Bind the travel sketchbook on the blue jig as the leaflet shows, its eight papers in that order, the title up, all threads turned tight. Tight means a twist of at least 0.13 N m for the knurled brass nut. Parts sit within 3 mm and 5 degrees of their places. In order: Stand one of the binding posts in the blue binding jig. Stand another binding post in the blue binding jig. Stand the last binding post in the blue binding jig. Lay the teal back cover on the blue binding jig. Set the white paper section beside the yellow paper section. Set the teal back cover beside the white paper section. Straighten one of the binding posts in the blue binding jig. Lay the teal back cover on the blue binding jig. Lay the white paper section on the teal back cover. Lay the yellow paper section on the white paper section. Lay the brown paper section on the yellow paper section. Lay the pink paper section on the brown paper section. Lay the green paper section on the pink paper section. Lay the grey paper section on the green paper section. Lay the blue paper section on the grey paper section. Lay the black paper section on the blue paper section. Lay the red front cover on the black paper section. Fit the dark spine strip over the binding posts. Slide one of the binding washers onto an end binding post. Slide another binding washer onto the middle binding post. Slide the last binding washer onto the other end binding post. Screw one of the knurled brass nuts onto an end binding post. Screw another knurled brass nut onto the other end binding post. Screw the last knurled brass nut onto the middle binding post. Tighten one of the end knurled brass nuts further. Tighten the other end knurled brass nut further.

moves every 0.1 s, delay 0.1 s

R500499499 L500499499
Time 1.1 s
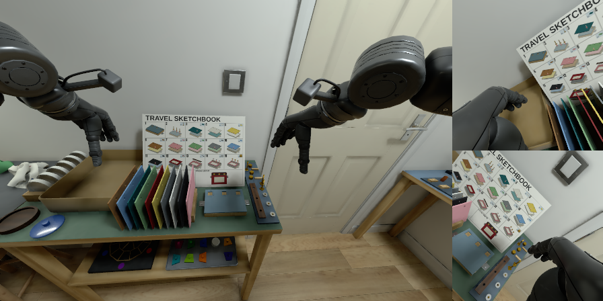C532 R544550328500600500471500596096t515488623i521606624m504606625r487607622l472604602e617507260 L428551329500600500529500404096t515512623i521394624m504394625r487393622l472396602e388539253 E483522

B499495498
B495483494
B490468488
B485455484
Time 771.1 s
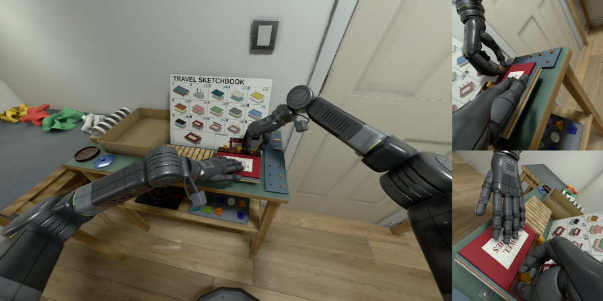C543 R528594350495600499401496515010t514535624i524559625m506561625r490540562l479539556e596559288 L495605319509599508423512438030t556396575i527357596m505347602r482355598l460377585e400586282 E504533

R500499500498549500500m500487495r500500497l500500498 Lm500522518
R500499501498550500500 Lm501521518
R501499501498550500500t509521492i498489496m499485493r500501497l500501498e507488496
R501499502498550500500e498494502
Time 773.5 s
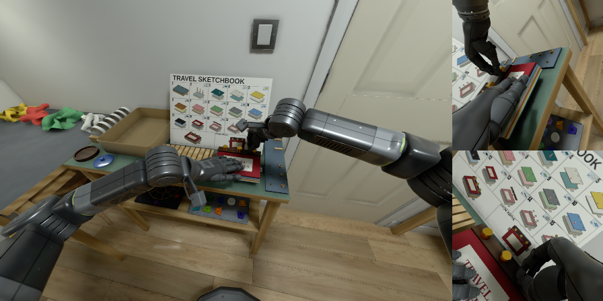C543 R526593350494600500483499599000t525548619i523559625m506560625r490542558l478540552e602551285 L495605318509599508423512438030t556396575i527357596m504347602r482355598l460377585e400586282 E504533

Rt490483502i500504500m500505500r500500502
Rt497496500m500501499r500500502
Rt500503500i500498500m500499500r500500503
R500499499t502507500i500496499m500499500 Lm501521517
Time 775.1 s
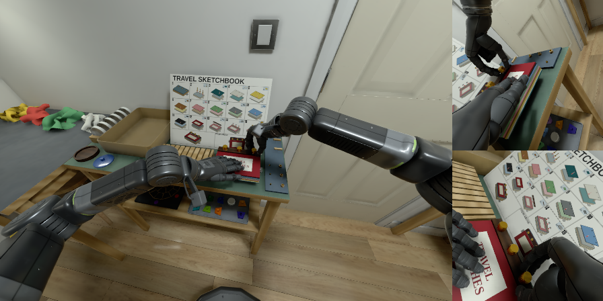C543 R527594349495600500451498587022t515529624i523566626m506566626r490540566l478539560e606554283 L495605319509599508423512438030t556396575i527357596m504347602r482355598l460377585e400586282 E504533

R501500499501483500500e502501499
R501500499501483500500 Lm501521518
R501500499501482500500 Lm501520518
R501499499501482500500
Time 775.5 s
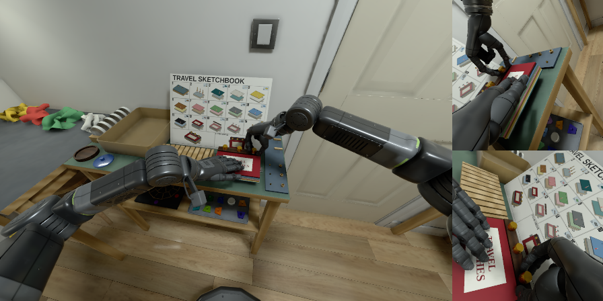C543 R527593349495600500433497574022t515528624i523566626m506566626r490540566l478539560e606554282 L495604318509599508423512438030t556396575i527357596m504346602r482355598l460377585e400586282 E504533

R500500499501482500500m500499499 Lm500520517
R500499499501482500500 Lm500519517
R501499500501483500500
R502499500501483500500 Lm500520517
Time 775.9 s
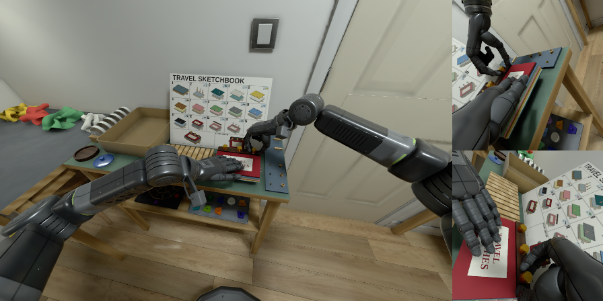C543 R527593349495600500417496556022t515529624i523566626m506566625r490540566l478539560e605556283 L495604318509599508423512438030t556396575i527357596m505347602r482355598l460377585e400586282 E504533

R501500500500483500500m500498500 Lm500519517
R501500499501482500500
R501500499501482500500t500500501 Lm500520517
R501500500501482500500
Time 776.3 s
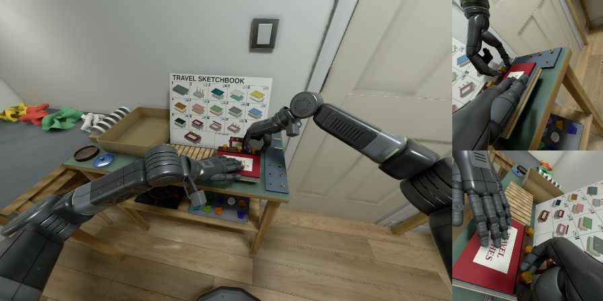C543 R528593349495600500407495536022t515529624i523566626m506566626r490540566l478539560e602558284 L495604318509599508423512438030t556396575i527357596m504346602r482355598l460377585e400586282 E504533

R501500500501483500500t499499501
R501500500501483500500m501498499e487499507
R501501500501483500500m501498499
R501501500500487500500t498498500
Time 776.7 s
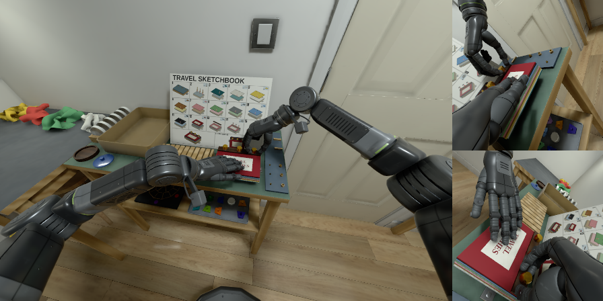C543 R528593349495600500401495514021t516530625i523566626m506566626r490540566l478539560e598560287 L495605318509599508423512438030t556396575i527357596m504347602r482355598l460377585e400586282 E504533

R501501500500493500500t498498500m500497499
hold
hold
R500500502
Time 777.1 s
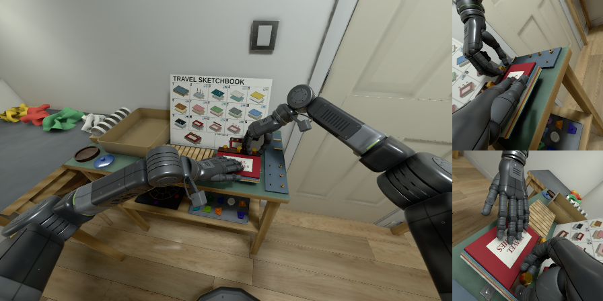C543 R528594350495600499400495502022t516529624i523566626m507566625r490540566l478539560e595560289 L495605319509599508423512438030t556396575i527357596m504346602r482355598l460377585e400586282 E504533

R499500503t498502500i500497500m499498499
Rt499505500i500494500m499499500
R500500502
Rt500506500i500494500m500501501 Lm501520517
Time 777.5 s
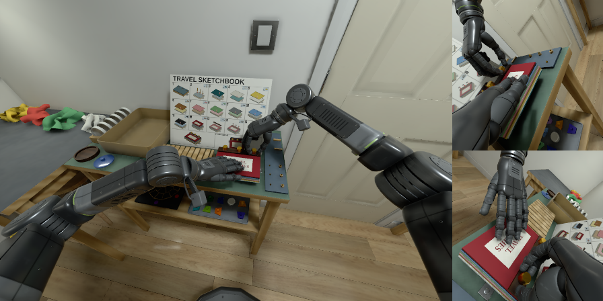C543 R528593350495600499400495502019t515530625i523563626m506564625r490540566l478539560e594559289 L495605319509599508423512438030t556396575i527357596m504346602r482355598l460377585e400586282 E504533

Rt500505499i500499499m500501500
Rt500502500i500497499m500499500
Rt501509497i499493498m500495498r500500499l501500499
Rt502518494i498488497m500491497r500500497l501500497
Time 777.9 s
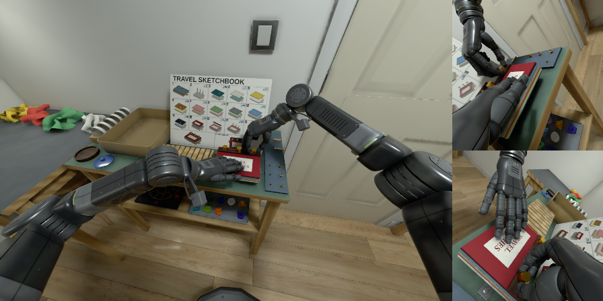C543 R528593351495600499400495502014t515534625i524561626m506564625r490540566l478539560e594559289 L495605319509599508423512438030t556396575i527357596m504347602r482355598l460377585e400586282 E504533

R500500500500503500500t503524490i497485495m500489495
R500500500499517500500m500491496r500500497l501500497
R501499500499534500500t502524490i497485494r500500497l501500497
R500499499498545500500t502523491e531491483
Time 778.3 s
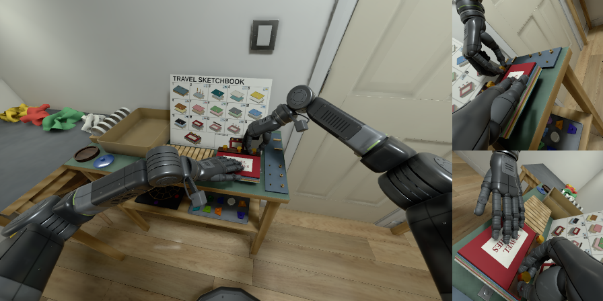C543 R528594351495600499401495515010t515536624i524560626m507561624r490540563l479539556e595560289 L495605319509599508423512438030t556396575i527357596m504347602r482355598l460377585e400586282 E504533

R500499500498548500500t504523491i497486495m499490496r500500497l500500498 Lm501521518
R500499501498548500500t507522491r500500497l500500498
R501499502498549500500
R501499502498550500500t512523491i497490496m499488495r500501498l500501498
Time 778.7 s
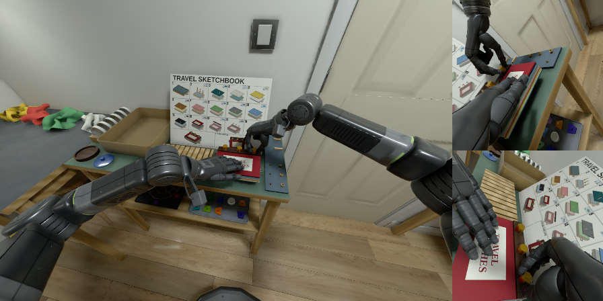C543 R527593350495600499427497568008t508537623i524556625m506563625r491540559l479539553e605555283 L495605319508599508423512438030t556396575i527357596m504346602r482355598l460377585e400586282 E504533

R501498502499547500500t514522491
R502498502500532500500
Rt516523491r499501499l500501499
R503498503500505500500
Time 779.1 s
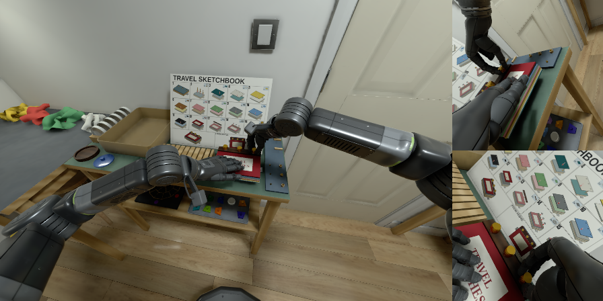C543 R527594350495600500469499595008t508537623i524556625m506562625r491541558l479540552e604551284 L495605319508599508423512438030t556396575i527357596m505346601r482355598l460377585e400586282 E504533

hold
R501500500500500500500t517524491i497490496r500501499l500501499
hold
Rt518524490r500501499 Lm500521519
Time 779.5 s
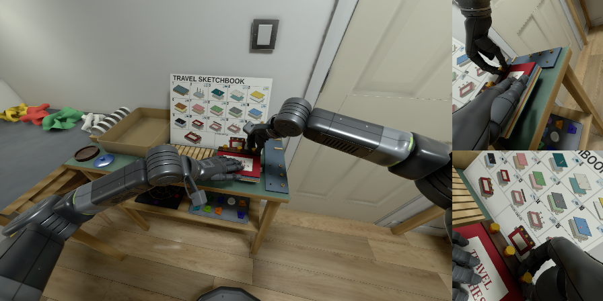C543 R527594350495600500469499595008t508537623i524556625m506562625r490542556l478542551e604551284 L495605319508599508423512438030t556396575i527357596m505347602r482355598l460377585e400586282 E504533

hold
hold
Rt505513496i499495498m500493497
R503499500t487493502i501501500m500501500 Lm500520518
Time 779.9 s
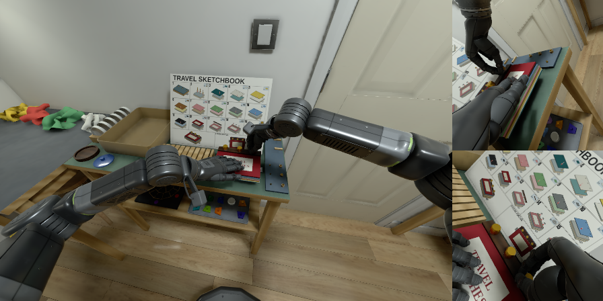C543 R526594350494600500469498595000t525545621i523555624m505561624r490543556l478542551e604551284 L495605319509599508423512438030t556396575i527357596m505346602r482355598l460377585e400586282 E504533

Rt487490503i501502501
R503499499500499500500t488492502
R504500500501493500500t492493501i500503500m500501500 Lm500520518
R503500500501485500500t492498499i500503500m500502500
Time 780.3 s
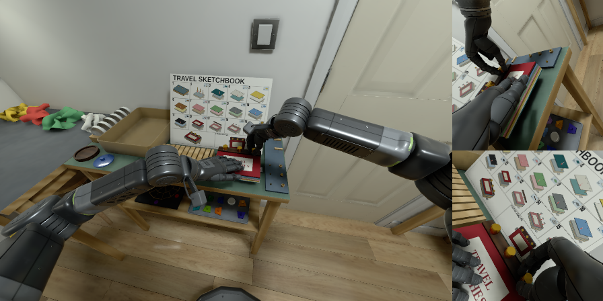C543 R527593350494600500468498595011t515534624i524557625m505564625r490543556l478542551e604551284 L495605319509599508423512438030t556396575i527357596m504346601r482355598l460377585e400586282 E504533

R503500500501480500500t495494499i500508500m500505500r500498502l500499502 Lm500520517
R503499501501479500500t498494500i500509500m501505501r500499504l500499503
R503499501501479500500t502495500i499508499m501503500r500497505l501498506 Lm500520517
R501499500501479500500t504497501i499502500m501499500r500499506l500499503 Lm500521518
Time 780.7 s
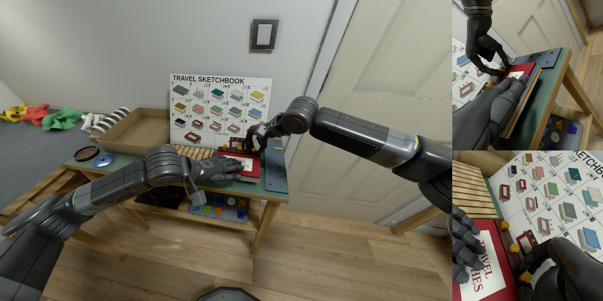C543 R527594350495600500446497584023t511529624i524565625m506569625r490541559l478541553e606553283 L495605319509599508423512438030t556396575i527357596m504347602r482355598l460377585e400586282 E504533

R501499499501479500500t504498501m500497500
R500499500501479501500t504498501i500498501m500496501r500501503l500500502
R500500500501479501500m500498500r500500502e497504502
R500500500502479500500t502500500m500499500r500500502
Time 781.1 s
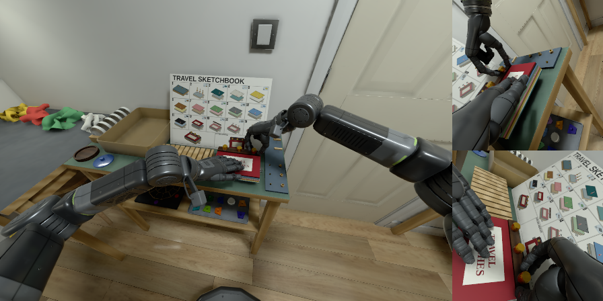C543 R527593350494600499425496566025t516526625i523566625m506566626r490540564l478540556e606555282 L495605319509599508423512438030t556396575i527357596m504347602r482355598l460377585e400586282 E504533

R501501500502479500500r500500502l500500502
R501501500501479500500t499501500 Lm501521517
R501501500501479500500
R500501500501479500500t497501500l501499501
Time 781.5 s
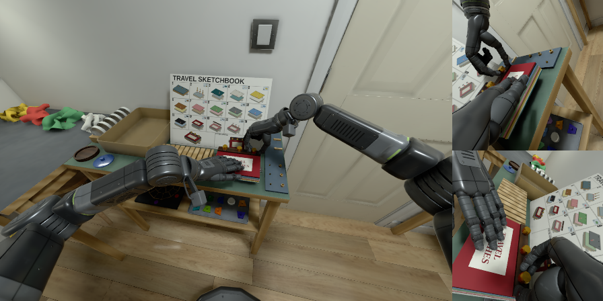C543 R528593350494600499410495543023t518528624i524565626m506566625r490540566l478540559e604557284 L495605319509599508423512438030t556396575i527357596m504347602r482355598l460377585e400586282 E504533

R501501501502479500500 Lm501521518
R500501501501479500500t496500500 Lm501522518
R500501501501479500500t496499500
R500501500501481500500
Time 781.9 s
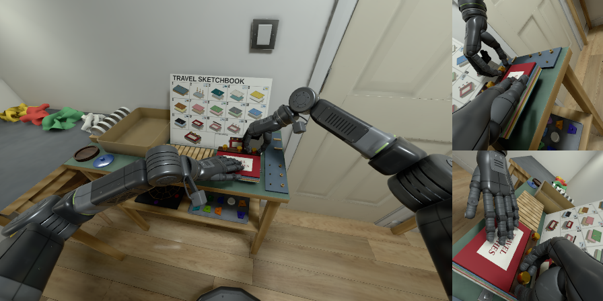C543 R528593350494600499402494517021t516529624i524565626m506566625r490540566l479539560e599559287 L495605319508599508423512438030t556396575i527357596m504347602r482355598l460377585e400586282 E504533

R500501500501487500500t497498500 Lm500522519
Lm500521518
Rt497498500 Lm500522519
hold
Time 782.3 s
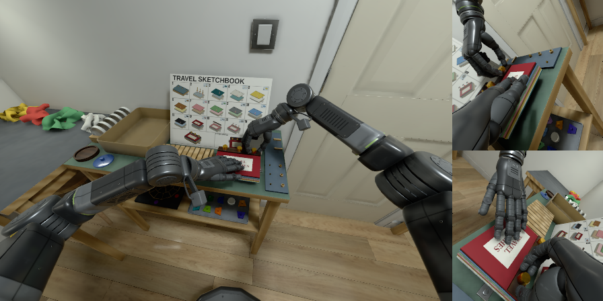C543 R527593350494600499400494502022t514529624i524565626m506566625r490540566l479539560e594559289 L495605319509599508423512438030t556396575i527357596m504347602r482355598l460377585e400586282 E504533

Lm501522519
Rt500503501i500494500m500495500
hold
Rt501504500i500494500m500495500 Lm501521519
Rt500507500i500499500
Ri500499499m500500499
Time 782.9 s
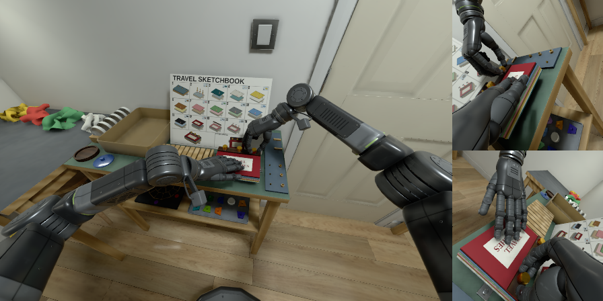C543 R527593351494600499400494502016t515530625i524561626m506562626r490540566l479539560e594559289 L495605319509599508423512438030t556396575i527357596m504347602r482355598l460377585e400586282 E504533

Rt500502499i500497499m500499499
Rt501509497i499492498m500494498r500500499l500500499 Lm500522519
Rt502518493i498488496m499489496r500500497l500500497 Lm500523519
Rt503524491i497485495m499487495l501500497
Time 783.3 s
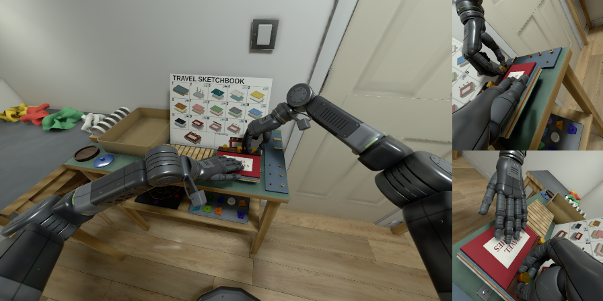C543 R527593351494600499400494502012t515533625i524560626m506560625r490540566l479539559e594559289 L495605319509599508423512438030t556396575i527357596m505346602r482355598l460377585e400586282 E504533

Rr500500497 Lm500522518
R501501499500509499500t503523491r500500497l501501497e509497496 Lm500520517
R501501500499526499500
R502501499498541499500r500500497
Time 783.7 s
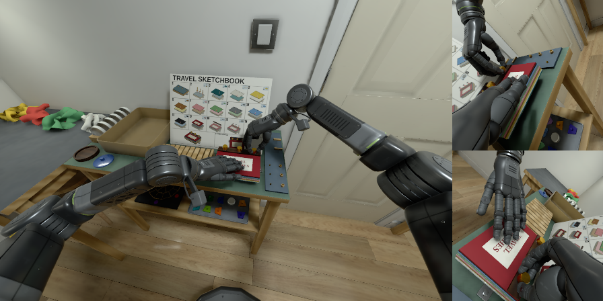C543 R527593350494600500401494508010t514534624i524559626m506559625r490540562l479540555e595559289 L495604319509599508423512438030t556396575i527357596m504347602r482355598l460377585e400586282 E504533

R502501500497548500500r500500497l500500498
R501500500497549500500e522483486 Lm501521517
R501500500498549500500t509522491m500488494r500501497l500500498
R501500501499543500500
